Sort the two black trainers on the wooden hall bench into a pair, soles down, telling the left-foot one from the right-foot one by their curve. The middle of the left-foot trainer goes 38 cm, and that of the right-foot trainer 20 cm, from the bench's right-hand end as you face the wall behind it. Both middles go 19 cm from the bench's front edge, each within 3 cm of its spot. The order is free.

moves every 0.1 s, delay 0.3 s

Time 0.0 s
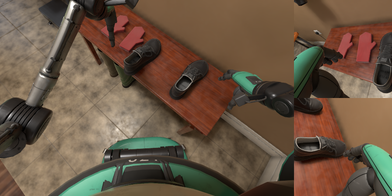C569 R575615301500600499494501600096t515488623i521606624m504606625r487607622l472604602e607565197 L468597355500600500507501400096t515512623i521394624m504394625r487393622l472396602e426583266

hold
R497502507500497500500t500502501i500499500m500499500r500498500l500499501 L493500495
R493506519500493500500t500508502i500496501m500498500 L483500487
R489509529500488500500t500503501i500498501 L475500482
R488510534500484500500t500499500 L472500480
R488511535501483501500i500501500m500499500 L472500480
R488511533501483501500 L472500479
R488512531501483500500 L474500481
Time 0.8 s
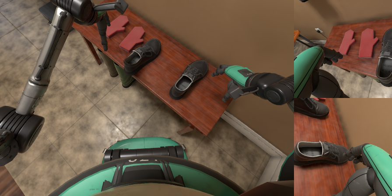C569 R571619312500600499478501597096t515492624i521603625m504605625r487605622l472603603e614566212 L459597349500600501507501400096t515512623i521394624m504394625r487393622l472396602e418585259

R489512531501483500500 L477500483
R489513531501483501500e496508536 L485500489
R489514531501483501500e489514534 L494499495
R489517531501483501500e484517533 L499499499
R489519531501483501500e480518533
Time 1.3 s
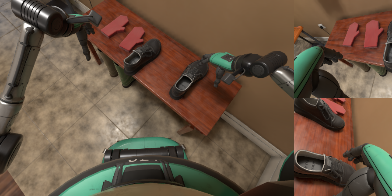C569 R566626329501600499448501586096t515490624i521604625m504604625r487605622l472603603e617566235 L447597339500600501507501400096t515512623i521394624m504394625r487393622l472396602e409585248

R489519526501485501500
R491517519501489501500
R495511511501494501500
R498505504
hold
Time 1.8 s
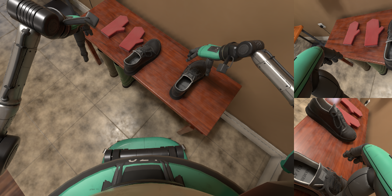C569 R561636343500600499427501568096t515490624i521604625m504604625r487605622l472603603e608575251 L446597339499600500507501400096t515512623i521394624m504394625r487393622l472396602e409585248

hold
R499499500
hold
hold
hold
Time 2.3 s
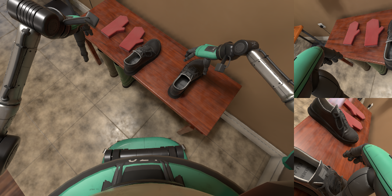C569 R560637344500600500426500567096t515490624i521604625m504604625r487605622l472603603e606576252 L447597339499600500507501400096t515512623i521394624m504394625r487393622l472396602e409585248

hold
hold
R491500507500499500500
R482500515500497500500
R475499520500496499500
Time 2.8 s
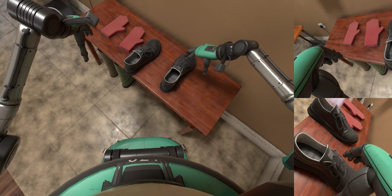C569 R560637344500600500426500567096t515490624i521604625m504604625r487605622l472603603e606576252 L447597339499600500507501400096t515512623i521394624m504394625r487393622l472396602e409585248

R473499520500495499500
R476499517501496500500
R483499512501497500500
R492499507
R497499502
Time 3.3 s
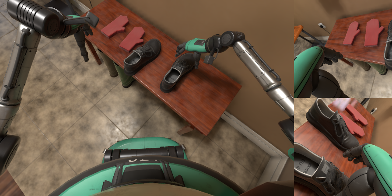C569 R548637353500600500421500562096t515490624i521604625m504604625r487605622l472603603e597579262 L447597339499600500507500400096t515512623i521394624m504394625r487393622l472396602e409585248

hold
hold
R500501500 L500501500
R500506500e500507500 L500506500e501506501
R500515499499500500500e501516500 L500514500499500500500e502517502
R500524498e502525500 L500523500e503527502
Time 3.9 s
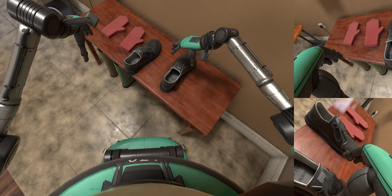C569 R546637355501600500420500561096t515490624i521604625m504604625r487605622l472603603e595579264 L447597339499600501507501400096t515512623i521394624m504394625r487393622l472396602e409585248

R501528500499500500500e503528501 L500527501e503531501
R501527500e503529501 L500527500e503531501
R500523500e504527501 L500524500e502530503
R500520499e505526501 L499521500500500500500e501529505
R500519500e506526502 L499519500e501529506
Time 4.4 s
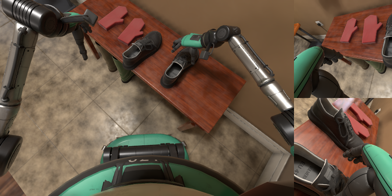C571 R546641351501600499421501561096t515490624i521604625m504604625r487605622l472603603e596584261 L447601336499600499506499400096t515512623i521394624m504394625r487393622l472396602e411591245

R500520500e506526502 L500520500e502530506
R500518501e506526502 L501518500e502530507
R500515501e507525502 L500515500e502530508
R500509501501500500500e509523503 L500509500e502529511
R500502501e507513502 L500502500501500500500e503518508
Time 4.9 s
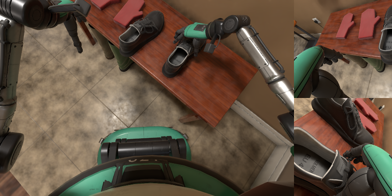C576 R547635343501600499421501561096t515490624i521604625m504604625r487605622l472603603e599579254 L447595329500600499506499400096t515512623i521394624m504394625r487393622l472396602e412587239

R500498501 L500498500
hold
R500501499
hold
R500501500t500503500i500499500m500498500r500499500
